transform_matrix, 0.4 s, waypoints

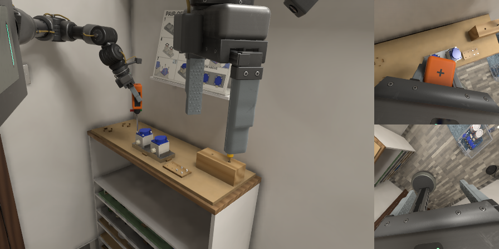R 441 -396 467, 0 0 -100, 0 -100 0, 110. L 488 472 262, 50 -2 -86, -5 -100 -1, 42. Base. Camera 316 -661 570, 32 88 -35, 95 -32 5
right matrix: 1.000 0.000 0.000 0.441 0.000 -1.000 0.000 -0.396 0.000 0.000 -1.000 0.467; gripper: 0.110
left matrix: 0.863 -0.049 0.502 0.488 -0.046 -0.999 -0.019 0.472 0.502 -0.007 -0.865 0.262; gripper: 0.042
base: 0.000 0.000 0.000

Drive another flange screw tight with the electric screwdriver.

right matrix: 1.000 0.000 -0.001 0.441 0.000 -1.000 0.000 -0.396 -0.001 0.000 -1.000 0.467
left matrix: 0.865 -0.044 0.499 0.489 -0.039 -0.999 -0.020 0.472 0.500 -0.002 -0.866 0.253; gripper: 0.032
base: 0.000 0.000 0.001
